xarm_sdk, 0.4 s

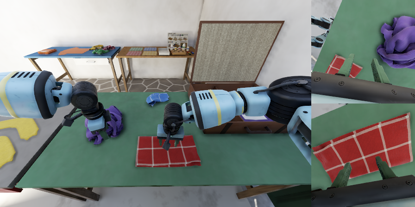R 426 -63 884, -1 1 -100, 8 100 1, 64. L 436 225 970, 0 0 -100, 94 35 0, 45. Base. Head 0 41. Camera 169 0 1377, 75 0 -66, 0 -100 0
right.set_servo_cartesian([426.2, -63.5, 883.6, 179.6, -0.5, 175.5])
right.set_gripper_position(492)
left.set_servo_cartesian([435.8, 225.2, 969.6, 179.9, -0.1, 110.6])
left.set_gripper_position(349)
base.move(0.0, 0.0, 0.0)
head.move(-0.1, 41.4)

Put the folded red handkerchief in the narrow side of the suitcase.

right.set_servo_cartesian([427.4, -63.8, 871.4, 179.6, -0.5, 176.9])
left.set_servo_cartesian([436.0, 225.9, 969.9, 180.4, -0.2, 110.6])
base.move(0.1, 0.1, 0.0)
head.move(-0.1, 41.5)
